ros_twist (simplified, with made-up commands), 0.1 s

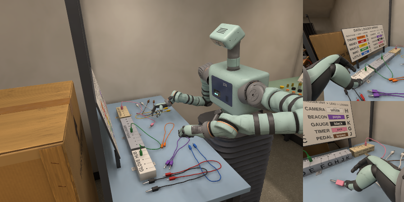R 400 -301 882, 58 50 -65, 65 -76 0, 16, tips 13 19 104, 13 59 105, 6 36 62. L 439 243 1057, 1 -64 -77, -95 25 -21, 14, tips 13 -20 104, 13 -58 105, 5 -36 62. Base. Camera 766 888 1535, -26 -88 -40, -95 30 -5

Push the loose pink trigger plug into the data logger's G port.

right_twist: {linear: {x: 0.065, y: 0.054, z: -0.062}, angular: {x: -0.06, y: 0.11, z: 0.00}}
right_gripper: {position: 0.016}
right_thumb: {thumb_x: 0.000, thumb_y: 0.000, thumb_z: 0.000}
right_index: {index_x: 0.000, index_y: 0.000, index_z: 0.000}
right_middle: {middle_x: 0.000, middle_y: 0.000, middle_z: 0.000}
left_twist: {linear: {x: 0.000, y: 0.000, z: 0.000}, angular: {x: 0.00, y: 0.00, z: 0.00}}
left_gripper: {position: 0.014}
left_thumb: {thumb_x: 0.000, thumb_y: 0.000, thumb_z: 0.000}
left_index: {index_x: 0.000, index_y: 0.000, index_z: 0.000}
left_middle: {middle_x: 0.000, middle_y: 0.000, middle_z: 0.000}
cmd_vel: {linear: {x: 0.000, y: 0.000}, angular: {z: 0.00}}
